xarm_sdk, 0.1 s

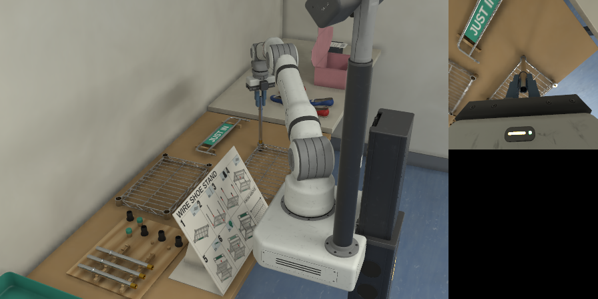R 453 -616 227, 1 -1 -100, -72 -69 0, 16. Base. Camera -275 1255 1196, 37 -77 -51, -91 -42 -3
arm.set_servo_cartesian([453.2, -616.5, 226.7, 179.9, -0.8, -46.3])
arm.set_gripper_position(122)
base.move(0.0, 0.0, 0.0)

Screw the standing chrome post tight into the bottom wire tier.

arm.set_servo_cartesian([452.4, -616.1, 226.4, 179.9, -0.8, -45.3])
arm.set_gripper_position(240)
